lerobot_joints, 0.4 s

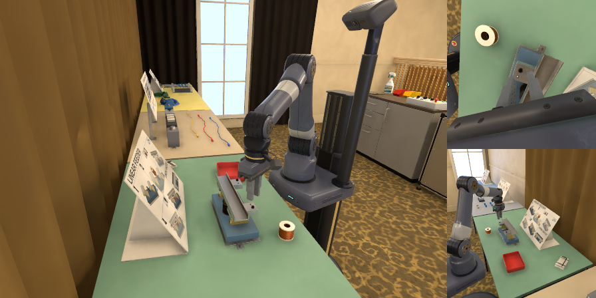R joints -28 32 76 0 72 97, 483 224 156, 0 0 -100, 93 35 0, 24. Torso joints 492. Base. Camera 900 779 586, -45 -81 -38, -88 48 2
{"j1.pos": -27.8, "j2.pos": 32.0, "j3.pos": 75.8, "j4.pos": 0.0, "j5.pos": 72.4, "j6.pos": 97.0, "grip.pos": 22, "t1.pos": 491.5, "forward.pos": 0.0, "left.pos": 0.0, "turn_left.pos": 0.0}

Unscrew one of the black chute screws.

{"j1.pos": -27.8, "j2.pos": 32.3, "j3.pos": 78.3, "j4.pos": -0.1, "j5.pos": 69.1, "j6.pos": 137.3, "grip.pos": 22, "t1.pos": 491.5, "forward.pos": 0.1, "left.pos": -0.1, "turn_left.pos": 0.0}
